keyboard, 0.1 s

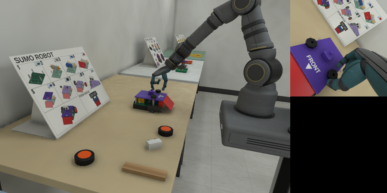R 79 289 999, 1 100 0, -100 1 2, 22, tips 13 15 104, 12 63 105, 5 37 62. Base. Camera 378, 2 32 95, 100 -5 0

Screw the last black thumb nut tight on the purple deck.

> a1 q12
